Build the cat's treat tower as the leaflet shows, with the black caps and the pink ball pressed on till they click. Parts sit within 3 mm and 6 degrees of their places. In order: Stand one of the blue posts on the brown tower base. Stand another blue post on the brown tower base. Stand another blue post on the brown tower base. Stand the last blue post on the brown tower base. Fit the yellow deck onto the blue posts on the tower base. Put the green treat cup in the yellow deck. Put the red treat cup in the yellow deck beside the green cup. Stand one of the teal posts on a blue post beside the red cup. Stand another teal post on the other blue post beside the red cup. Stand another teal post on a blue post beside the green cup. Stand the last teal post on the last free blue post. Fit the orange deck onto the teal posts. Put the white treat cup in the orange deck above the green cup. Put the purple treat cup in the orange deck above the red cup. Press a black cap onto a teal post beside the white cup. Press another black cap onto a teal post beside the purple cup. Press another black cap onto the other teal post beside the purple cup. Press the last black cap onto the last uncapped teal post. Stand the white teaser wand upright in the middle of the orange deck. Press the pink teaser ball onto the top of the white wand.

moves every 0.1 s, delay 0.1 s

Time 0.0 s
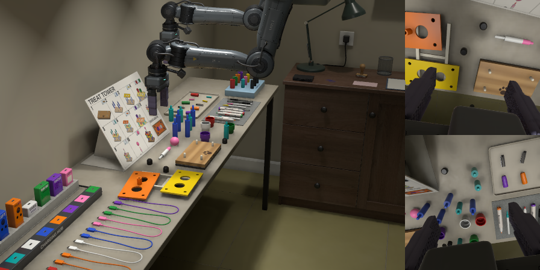C522 R465656866500600500532500595094e555606854 L460670742500600500532500595094e550622731

hold
B501505500
B503516500
B506531500
B509545500
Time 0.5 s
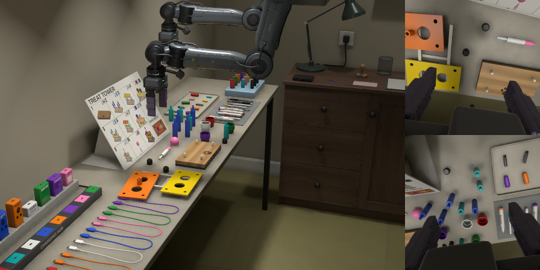C522 R463656863500600500532500595094e553606851 L458671738500600500532500595094e548622729

B511553499
B511553499
B509549499
B507539500
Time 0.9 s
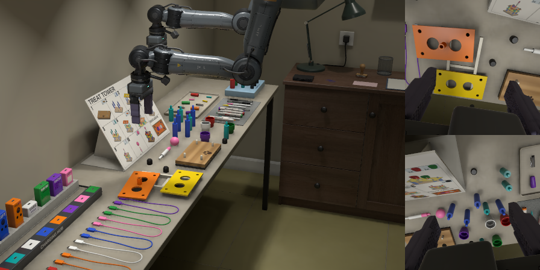C522 R451656842500600500532500595094e542606832 L446670718500600500532500595094e537622710

B505526500
hold
hold
hold
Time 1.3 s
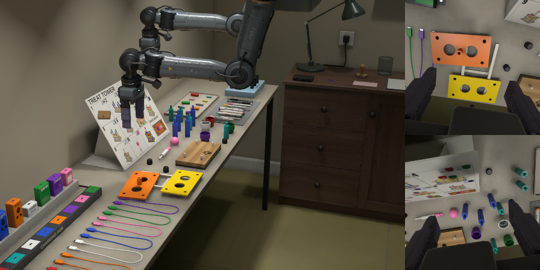C522 R446656833500600500532500595094e536606821 L441670709500600500532500595094e531622699

hold
hold
hold
hold
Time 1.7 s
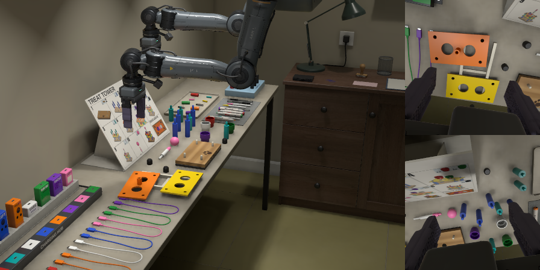C522 R447656834500600500532500595094e537606822 L442670710500600500532500595094e531622700

R500502500 L500502500
R500509500e500509500 L500509500e500509500
R500517500e500518500 L500517500e500518500
R501523500e500522500 L501522500e500522500
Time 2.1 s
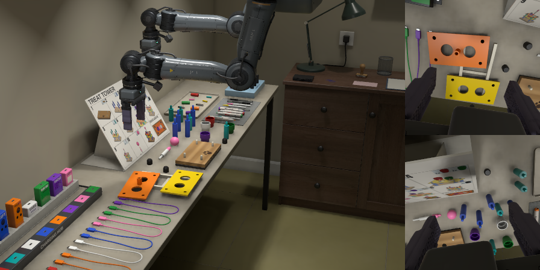C522 R447659834500600500532500595094e537607822 L441673710500600500532500595094e531623699

R500523500e500521500 L500523500e500521500
R500522500e500520500 L500522500e500520500
R500517500e500520500 L500517500e500520500
R500509500e500514500 L500509500e500514500
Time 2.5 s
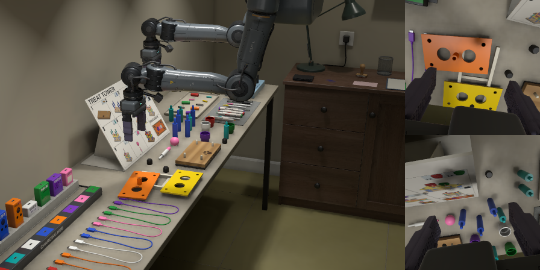C522 R447669834500600500532500595094e537617822 L442683710500600500533500595094e531633699

hold
hold
hold
hold
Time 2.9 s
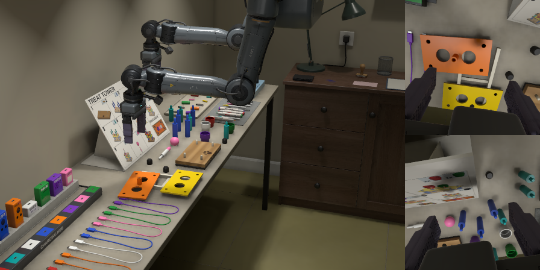C522 R447670834500600500532500595094e537620822 L441684710500600500532500595094e531636699

R507507495500497502500
R514514489499493505460
R521521484499489507460
R524524481499487508460
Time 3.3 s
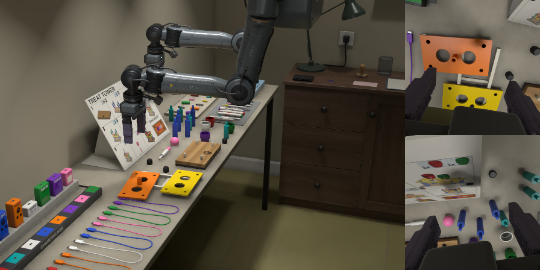C522 R451674831495600499525502597094e542624820 L442684710500600500532500595094e531636699

R526526480500487508500
R526526480500487509462
R526526480500487509500
R526526480501487509500
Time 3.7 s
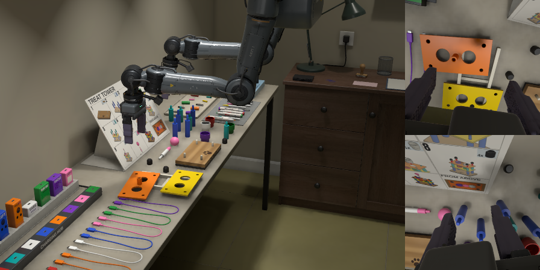C522 R462685822482598497505504600042e560633815 L442684710500600500532500595094e531636700

R526525480502487509500
R525523482502488509500
R520519485501490507500
R513513489501493505500
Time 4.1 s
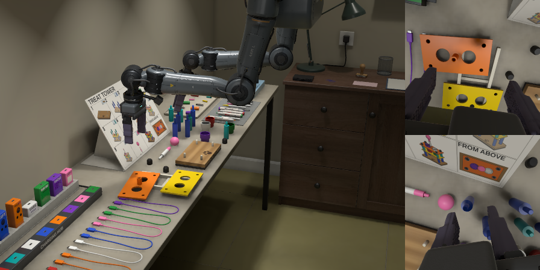C522 R474696814470595495485501599040e578638812 L442685710500600500532500595094e531636700

R506507495500496503500
hold
R499500500500500500500
hold
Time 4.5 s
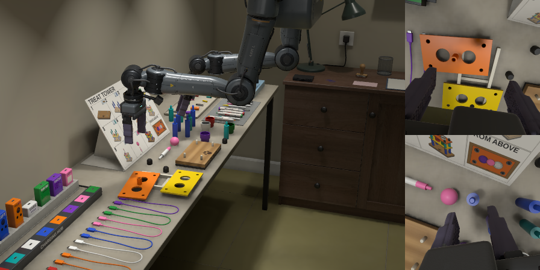C522 R476699812467594493480500598040e584638812 L442684710500600500532500595094e531636700

hold
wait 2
R496511500
R492522500
R489528500
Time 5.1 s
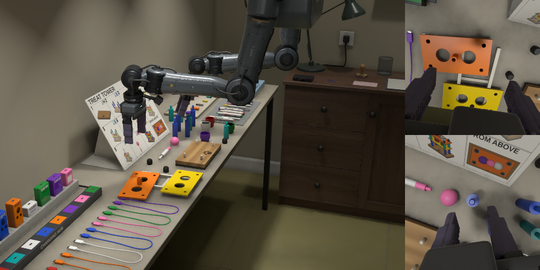C522 R475701812467594493480500598040e583638813 L442684710500600500532500595094e531636699

R489531499
R490528498
R493521498
R497511499
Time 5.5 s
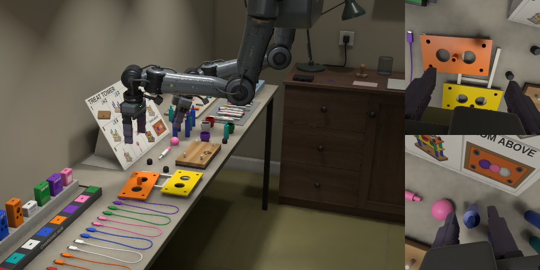C522 R471713812467594493480500598040e576637814 L442684710500600500532500595094e531636699

R499504500
hold
R500499500500500500478
R500499500
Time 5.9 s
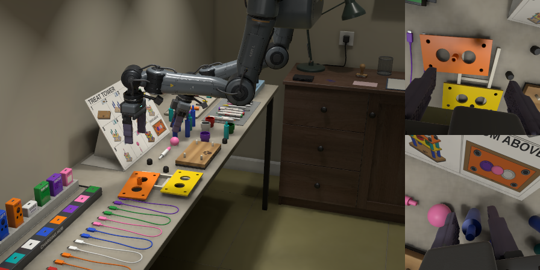C522 R470716811467594493480500598040e574637815 L442684710500600500532500595094e531636699

hold
hold
hold
hold
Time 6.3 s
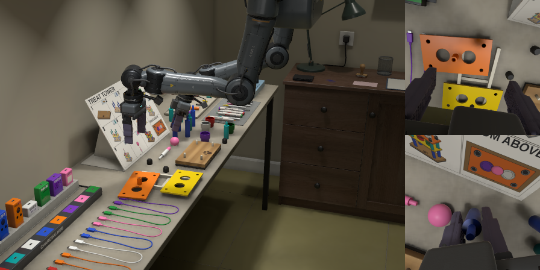C522 R470716811467594493480500598021e574637815 L442684710500600500532500595094e531636699

R501498500
R505487498500500500496
R509476494
R512471481500498500500
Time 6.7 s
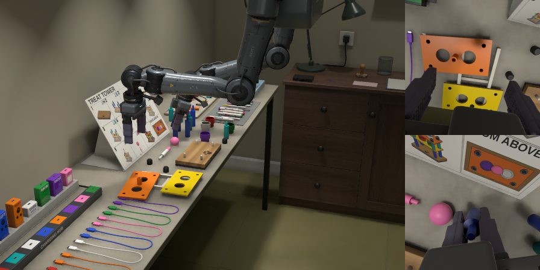C522 R471714811467594493480500598021e576637814 L441684710500600500532500595094e531636699

R513473467500496500500
R511483456500495499500
R508493450500494499500
R506497448500493500500
